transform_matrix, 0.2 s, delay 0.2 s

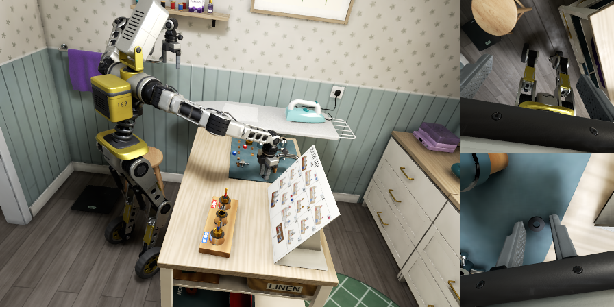R 345 -625 24, 0 0 -100, -35 -94 0, 32. L 378 143 358, 0 0 -100, 0 -100 0, 110. Base. Camera -678 -1207 852, 66 52 -53, 67 -73 11
right matrix: 0.935 -0.354 -0.001 0.345 -0.354 -0.935 0.001 -0.625 -0.001 0.000 -1.000 0.024; gripper: 0.032
left matrix: 1.000 0.000 0.001 0.378 0.000 -1.000 0.000 0.143 0.001 0.000 -1.000 0.358; gripper: 0.110
base: 0.000 0.000 0.000

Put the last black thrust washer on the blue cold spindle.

right matrix: 0.935 -0.354 -0.001 0.345 -0.354 -0.935 0.001 -0.625 -0.001 0.000 -1.000 0.021; gripper: 0.017
left matrix: 1.000 0.000 0.000 0.378 0.000 -1.000 0.000 0.143 0.000 0.000 -1.000 0.358
